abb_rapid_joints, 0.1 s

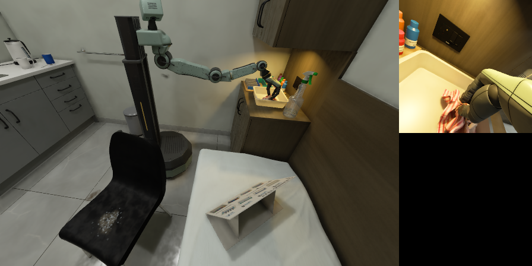R joints 8 71 40 -13 -71 19, 937 -151 886, 7 -3 -100, 89 -45 8, 0, tips 19 42 149, 28 61 151, 5 60 150, -17 59 146. Torso joints 403. Base. Camera 229 -1225 1375, 9 78 -62, 100 -9 3
MoveAbsJ [8.3,70.9,39.6,-12.8,-70.6,18.5], vmax, fine, tool0;
g_MoveTo 0.0;
Set_thumb [19.2,41.9,148.9];
Set_index [28.1,61.3,150.6];
Set_middle [5.4,59.7,150.2];
Set_ring [-16.6,58.8,145.6];
Set_torso [403.1];
Set_base [0.0,0.0,0.0];

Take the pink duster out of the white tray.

MoveAbsJ [7.8,70.4,45.9,-14.1,-73.6,17.6], vmax, fine, tool0;
Set_thumb [23.1,72.3,137.1];
Set_index [25.5,42.7,142.6];
Set_middle [6.1,50.9,145.4];
Set_ring [-16.6,58.6,145.6];
Set_base [0.2,0.0,0.0];
